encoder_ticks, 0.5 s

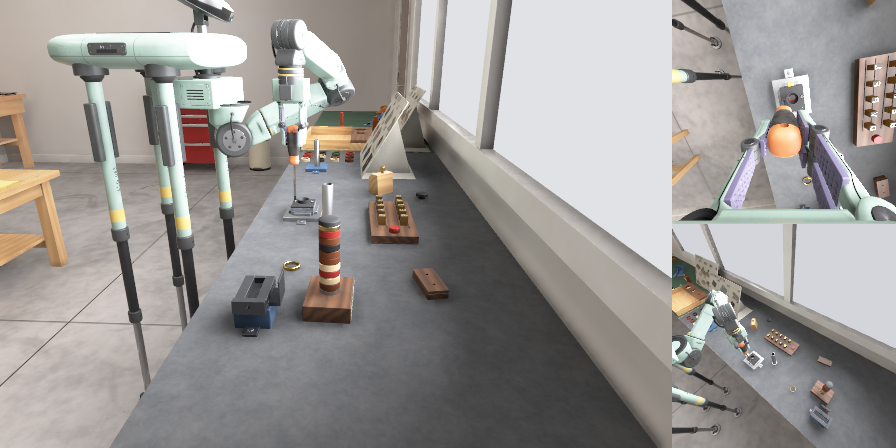R joints -30 111 54 117 -127 -110 -12, 491 -189 210, 0 1 -100, 100 3 0, 31. Torso joints 601. Base. Camera 877 -1285 417, -22 91 -36, 97 24 0
1703,3309,2657,3383,599,801,1910,31,601,0,0,2048

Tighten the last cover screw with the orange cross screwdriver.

1708,3299,2652,3391,601,798,2648,22,600,0,0,2048
